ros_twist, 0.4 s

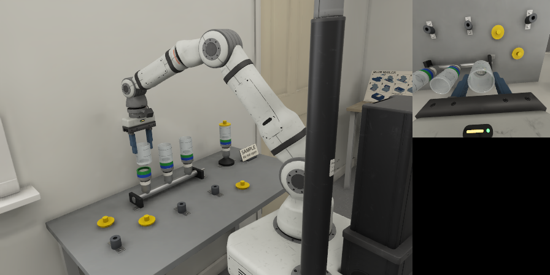R 614 215 229, -1 0 -100, -15 99 0, 55. Base. Camera -382 613 585, 78 -54 -30, -58 -81 -6

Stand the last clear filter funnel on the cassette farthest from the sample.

twist: {linear: {x: 0.054, y: -0.008, z: -0.030}, angular: {x: 0.00, y: 0.00, z: 0.00}}
gripper: {position: 0.052}
cmd_vel: {linear: {x: 0.000, y: 0.000}, angular: {z: 0.000}}
